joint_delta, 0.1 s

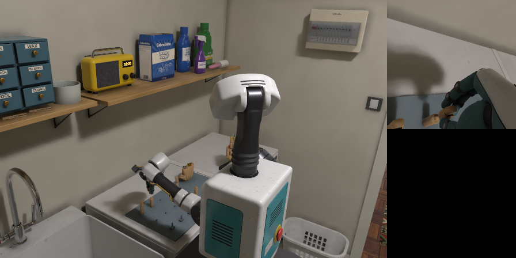R joints 34 8 74 -14 -76 34, 602 -349 954, 1 0 -100, 80 -60 0, 9, tips 15 33 124, 24 58 126, 7 56 125, -10 42 56, -22 42 51. Torso joints 430. Base. Camera -276 630 1761, 52 -78 -35, -83 -56 3

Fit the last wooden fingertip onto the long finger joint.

R504494481473500533491t501513496i499493498m500494497r500500500l500500500 B500500500
